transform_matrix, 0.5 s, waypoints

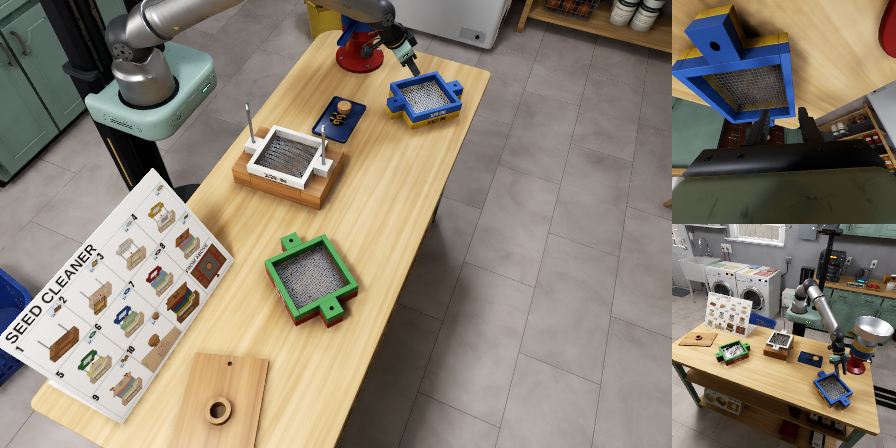R 668 420 107, 39 35 -85, -67 74 0, 40. Base. Camera 953 -800 1052, -22 53 -82, 91 41 1
matrix: -0.627 -0.671 0.394 0.668 -0.571 0.741 0.353 0.420 -0.529 -0.004 -0.848 0.107; gripper: 0.040
base: 0.000 0.000 0.000

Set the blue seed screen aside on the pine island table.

matrix: -0.588 -0.713 0.381 0.683 -0.603 0.701 0.382 0.451 -0.539 -0.005 -0.842 0.082
